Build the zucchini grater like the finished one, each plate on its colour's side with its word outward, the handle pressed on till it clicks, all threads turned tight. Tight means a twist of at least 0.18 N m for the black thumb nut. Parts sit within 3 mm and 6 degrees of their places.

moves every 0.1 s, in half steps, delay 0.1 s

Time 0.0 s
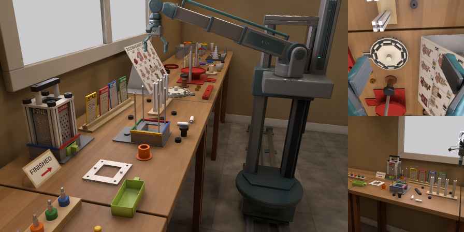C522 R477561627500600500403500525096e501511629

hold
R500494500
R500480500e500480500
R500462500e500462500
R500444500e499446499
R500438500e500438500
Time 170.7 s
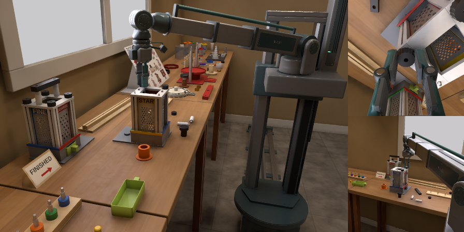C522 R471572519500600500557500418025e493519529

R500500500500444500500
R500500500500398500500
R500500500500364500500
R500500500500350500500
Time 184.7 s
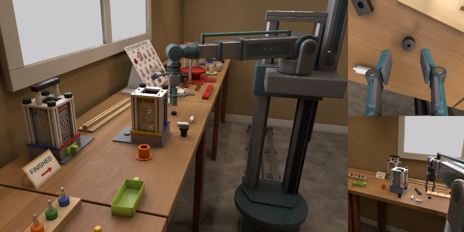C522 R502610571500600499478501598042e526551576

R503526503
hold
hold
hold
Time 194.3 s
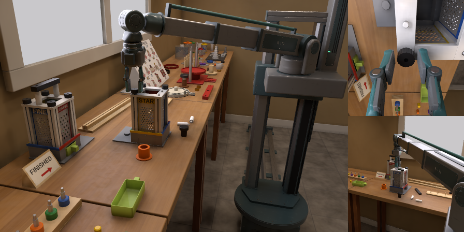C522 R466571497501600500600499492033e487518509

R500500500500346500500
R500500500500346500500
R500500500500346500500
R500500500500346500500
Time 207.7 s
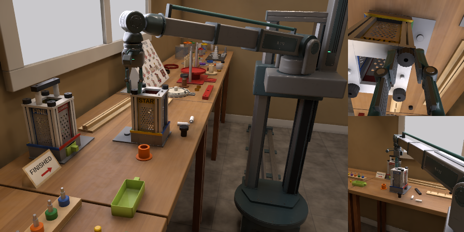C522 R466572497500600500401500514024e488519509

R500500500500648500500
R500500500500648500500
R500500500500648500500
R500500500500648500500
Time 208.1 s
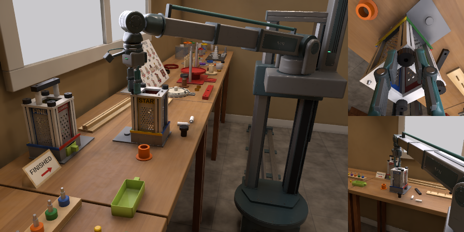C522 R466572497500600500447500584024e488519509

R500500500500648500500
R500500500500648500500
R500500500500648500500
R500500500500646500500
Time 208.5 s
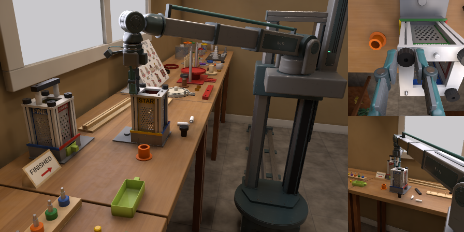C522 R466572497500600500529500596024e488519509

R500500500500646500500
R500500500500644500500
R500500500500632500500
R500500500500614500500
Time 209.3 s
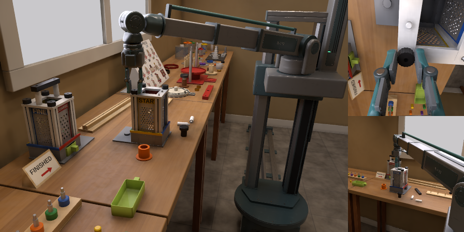C522 R466572497500600500599500485025e487519509

R500500500500524500500
hold
hold
hold
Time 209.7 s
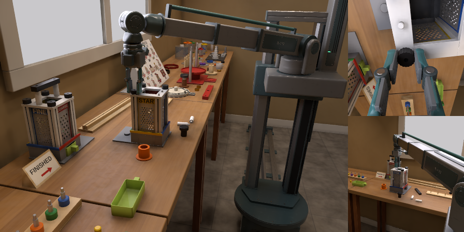C522 R466572497500600500595500469024e487519509

R500500500500502500514
hold
hold
hold
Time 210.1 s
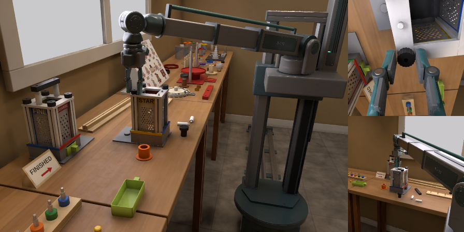C522 R466572497500600500595500468034e487519509

R500498500
R500480500
R501462504500498500504
R503454521500488500500
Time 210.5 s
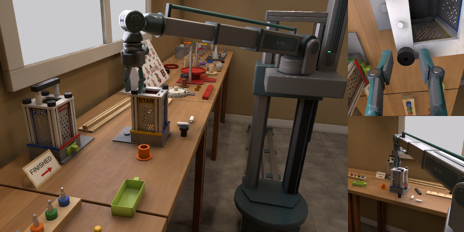C522 R466571497500600500595500468040e488518509

R507460548500472500500
R512468587500450500500
R515474619500432500500
R516484644500418500500
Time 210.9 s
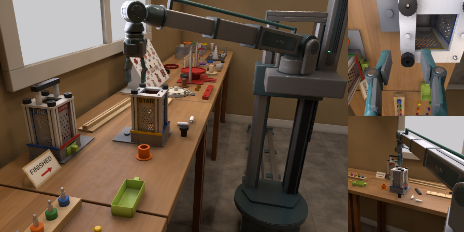C522 R467564506500600500599500486042e489512515

R514498656500414500500
R511516659500414500500
R508534659500414500500
R506552653500416500500
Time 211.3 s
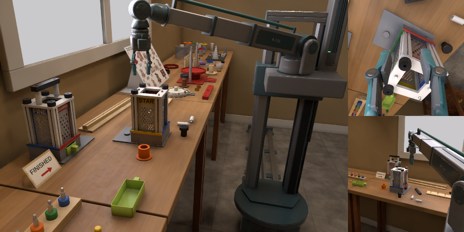C522 R469564532500600499594500534042e492512538

R503564650501416499500
R500572647503416500500
R499574646501416501500
R499578646501416501500
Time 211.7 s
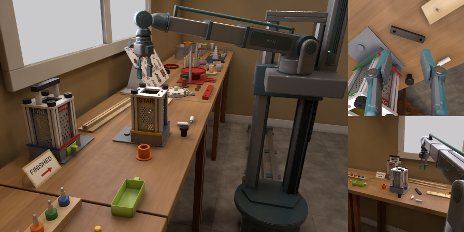C522 R469575558500600500567500574042e493520561

R500580644500418500500
R499580643500418500500
R500580642500418500500
R499580640501416501500
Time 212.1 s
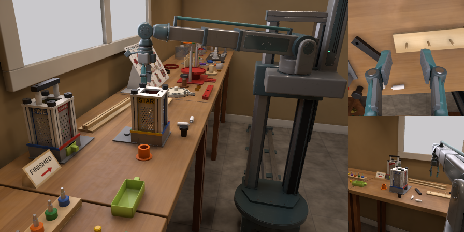C522 R469588582500600499525501597042e494532582

R499580640501416501500
R498580633501418501500
R498574624501424501500
R500564603503434500500
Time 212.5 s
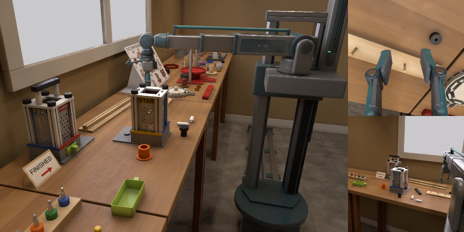C522 R469602605500600499477501597042e494544603

R501554581503448500500
R500546550501466499500
R499540525
R500528508500494500500
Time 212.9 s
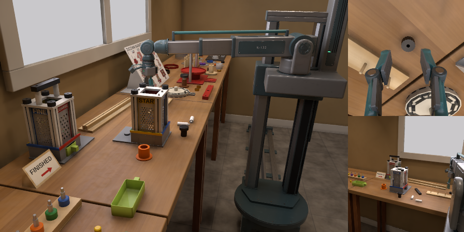C522 R468611618500600500450500587042e493553616

hold
hold
hold
R499518499
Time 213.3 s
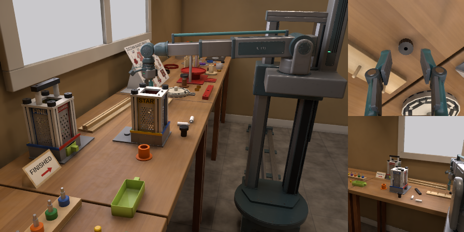C522 R468614619500600500449500586042e493556617

R499536499
R500546500
R500542500
R500526500
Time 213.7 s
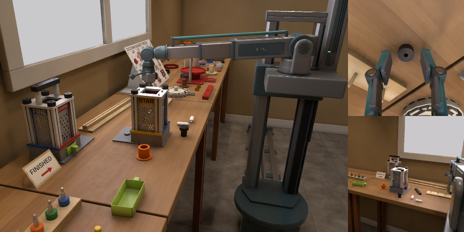C522 R468619619500600500449500586042e493560616

R500514500
hold
R500500500500500500476
hold
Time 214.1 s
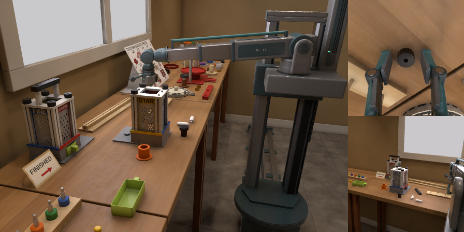C522 R468622619500600500449500586042e493563616

R500500500
hold
hold
hold
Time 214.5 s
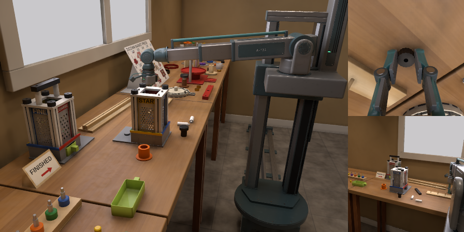C522 R468622619500600500449500586024e493562616

R500500500500500500493
R500500500500500500504
hold
hold
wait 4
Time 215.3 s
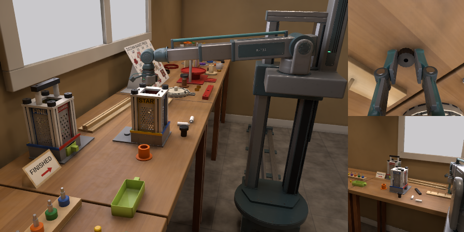C522 R468622619500600500449500586024e493562617

hold
R502486496500496500500
R503470486500490500500
R507452463500472500500
R512440437500454500500
R517428410500434500500
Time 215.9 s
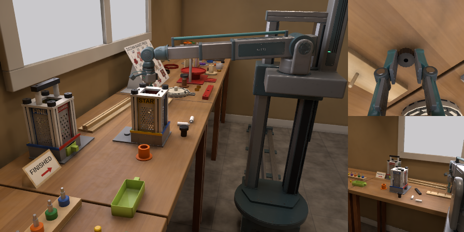C522 R469618617500600500444500583024e494559615

R521418390500422500500
R521412379500414500500
R522412373500412500500
R522412373500412500500
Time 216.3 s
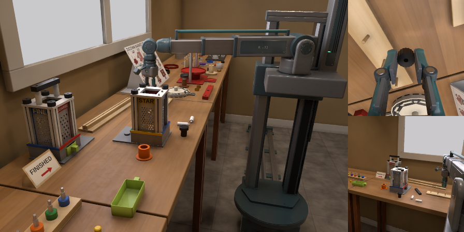C522 R472605600500600501415500553024e497548600

R522412373500414500500
R523412372499414499500
R523414372499414499500
R523416372499414499500
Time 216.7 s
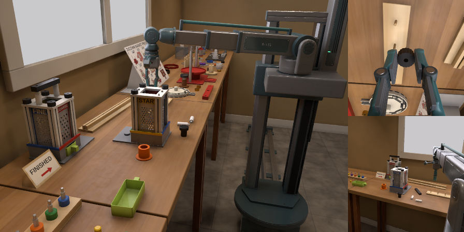C522 R476590578500600501400499505024e501535581

R522416371499412499500
R520418369497412500500
R520420366497412500500
R521426363500412500500
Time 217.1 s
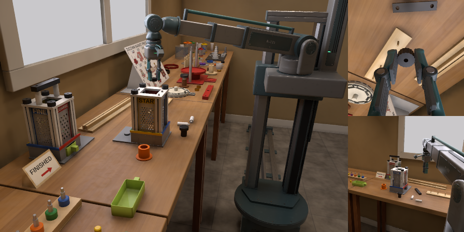C522 R480575557500600500411500455024e504522563

R521432361500414500500
R518446358500414500500
R517460353499412499500
R515480349499410499500
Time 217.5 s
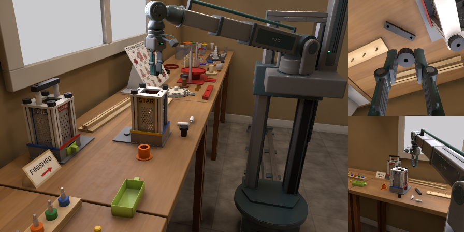C522 R484563533500600500444500417024e506512542

R514498348499408499500
R514514356499412501500
R512524372499420501500
R511528394499434501500
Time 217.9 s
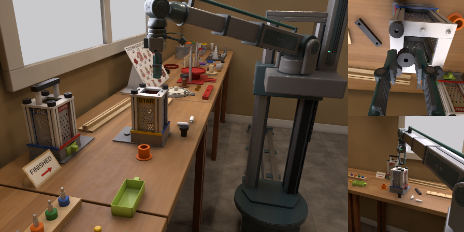C522 R486561508500600500494500400024e507510520

R507528420499450499500
R505530452499468499500
R501532477
R502524493
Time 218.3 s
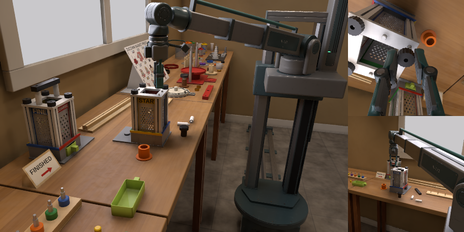C522 R488566493500600500527500404024e508514506

R501512499
hold
hold
hold
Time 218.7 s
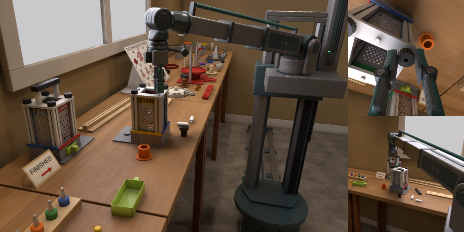C522 R488569492500600500529500404024e508517506

R500502500
R500506500
R500508500
R500510500
R500510500
R500512500
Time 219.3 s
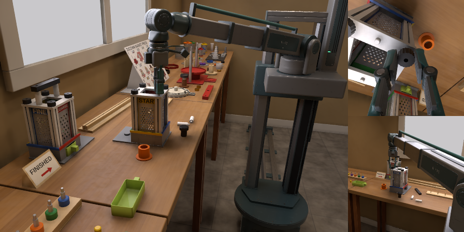C522 R488570492500600500529500404024e508518506

R500510500
R500500500
hold
hold
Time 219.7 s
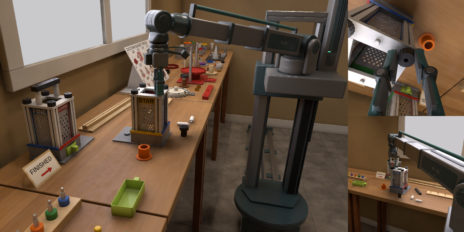C522 R488571492500600500529500404024e508518506

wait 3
R500500500499550499500
R500500500500598500500
R500500500500638500500
R500500500501650499500
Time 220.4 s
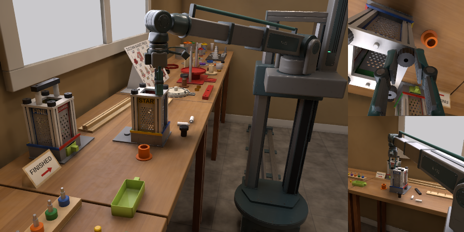C522 R488571492500600499507499400024e508518506

R500500500501654499500
R500500500501654499500
R500500500501652499500
R501500501501652499500
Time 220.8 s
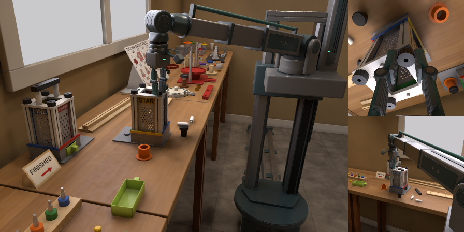C522 R488571492500600499428500431024e509518506

R501500501501654499500
R501500501501654499500
R501500501501654499500
R501500501501654499500
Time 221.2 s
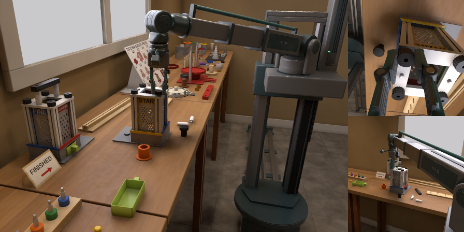C522 R488571492500600499401500513024e509518506

R501500501500654497500
R501500501500654497500
R501500501500654497500
R501500501501654499500
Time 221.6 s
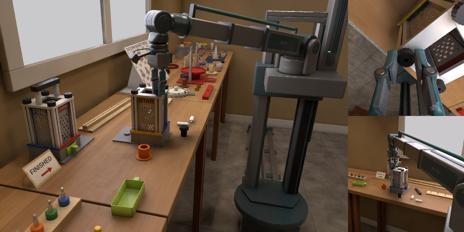C522 R488571492500600500448500585024e508518506

R501500501501654499500
R501500501501654499500
R501500501501654499500
R503500500501654499500
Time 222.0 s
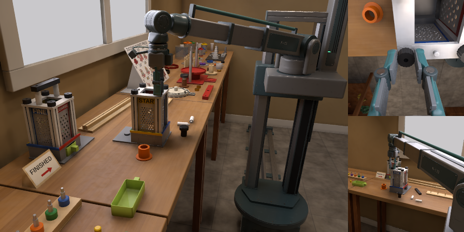C522 R488571492501600500534500594024e508519506

R503500500501654499500
R503500500501654499500
R501500501501654499500
R501500501501654499500
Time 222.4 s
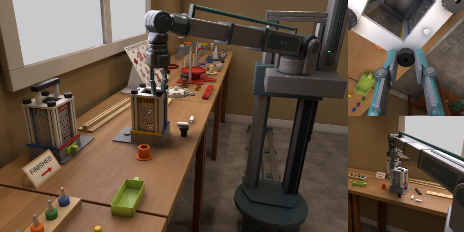C522 R488571492501600500595500532024e508519506

R500500500501654499500
R500500500501644499510
R500500500500600500509
R500500500500542500500
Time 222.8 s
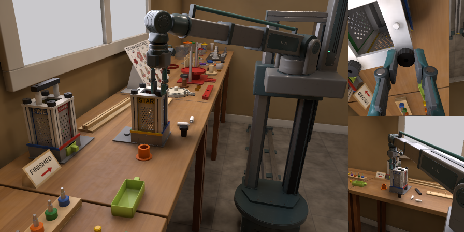C522 R488571492500600500585500447025e508519506

R500500500500464500500
R500500500500402500500
R500500500500364500500
R500500500500350500500
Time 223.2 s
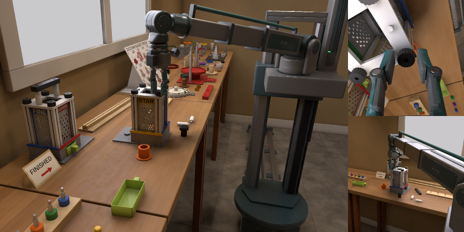C522 R488571492500600500586500448033e508519506

R500500500500348500500
R500500500500346500500
R500500500499346501500
R500500500499346501500
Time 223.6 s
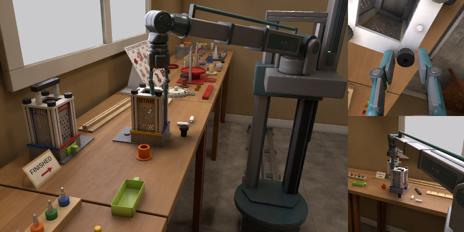C522 R488571492500600500594500533033e508519506

R500500500499346501500
R500500500500346500500
R500500500500346500500
R500500500500346500500
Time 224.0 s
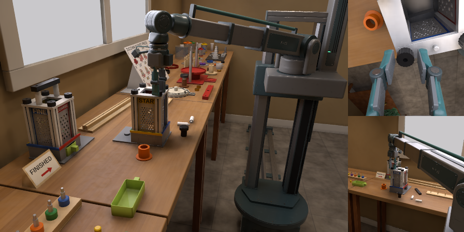C522 R488571492500600499533500594033e509519506

R500500500500346500500
R500500500500346500500
R500500500499346501500
R501500499499346501500
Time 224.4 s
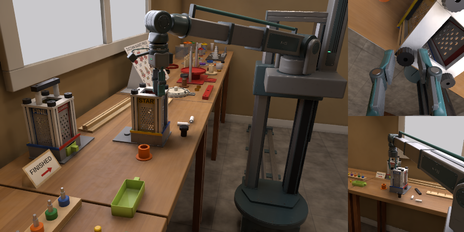C522 R488571492500600500447500585033e508519506

R500500500499346501500
R500500500499344501500
R500500500500344500500
R500500500500346500500
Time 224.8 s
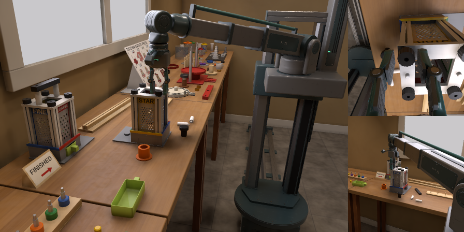C522 R488571492500600499401500512033e508519506

R500500500500346503500
R500500500499356501488
R500500500499400501500
R500500500500458500500
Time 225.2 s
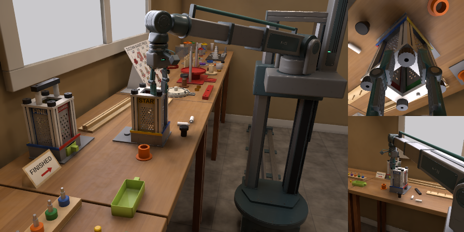C522 R488572492500600499429500430033e509519506

R500500500500536500500
R501500501501598499500
R500500500501636499500
R501500501501650499500
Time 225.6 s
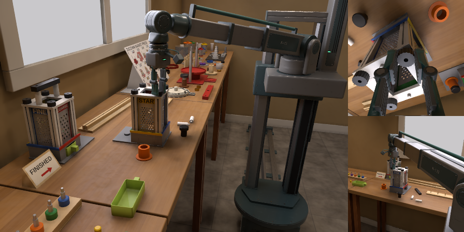C522 R488571492500600499428499431024e508519506

R501500501501654499500
R501500501501654499500
R501500501501654499500
R501500501501654499500
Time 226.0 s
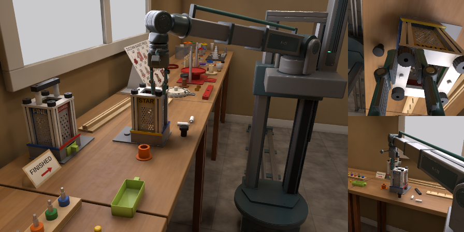C522 R488572492500600499401500512024e509519506

R501500501500654497500
R501500501500654497500
R501500501500654497500
R501500501500654497500
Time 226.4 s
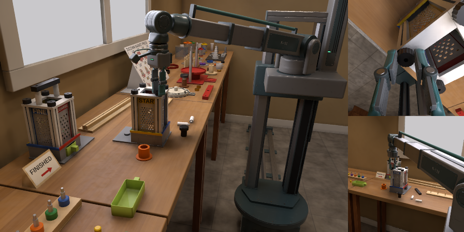C522 R488572492500600500447500585024e509519506

R501500501501654499500
R501500501501654499500
R501500501501656499500
R501500501500656500500
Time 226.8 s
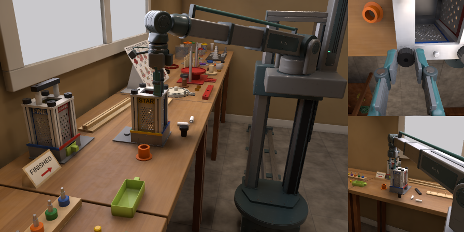C522 R488572492500600500533500594024e508519506

R501500501500654500500
R501500501501654499500
R500500500500654497500
R500500500500654497500
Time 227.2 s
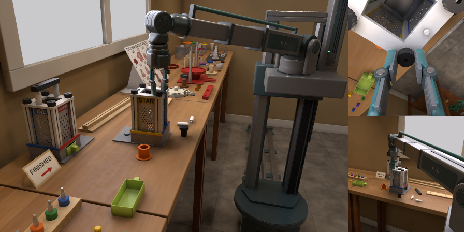C522 R488572492500600500594500533024e508519506

R500500500501654499500
R500500500501646499500
R500500500500606500500
hold
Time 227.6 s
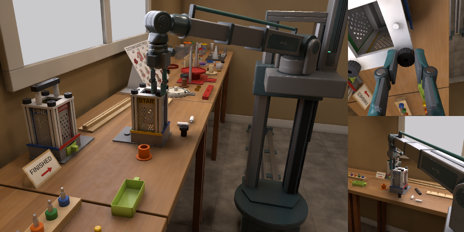C522 R488572492501600500585499447024e508519506

R500500500500520500500
hold
hold
hold
